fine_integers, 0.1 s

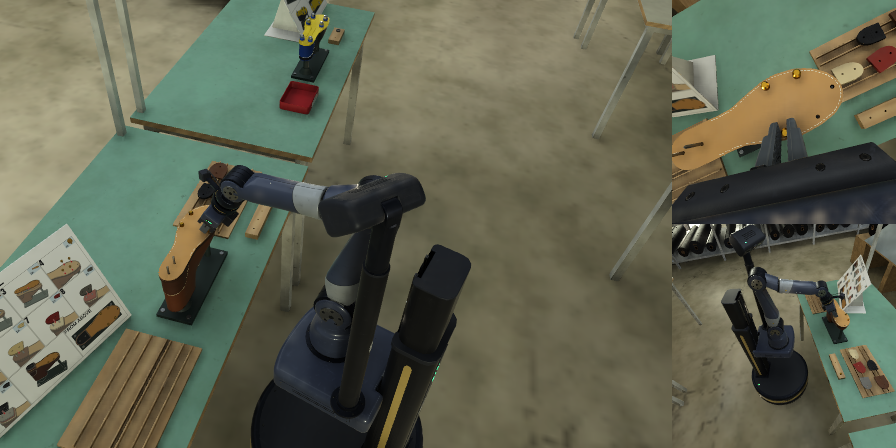R 452 31 202, 47 4 -88, 9 -100 1, 11. Base. Camera -262 831 1318, 28 -64 -72, -88 -48 8
45177,3104,20241,-30303,-1413,-7618,1077,0,0,0

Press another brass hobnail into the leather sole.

45156,3140,19155,-30328,-1410,-7515,0,6,-11,1
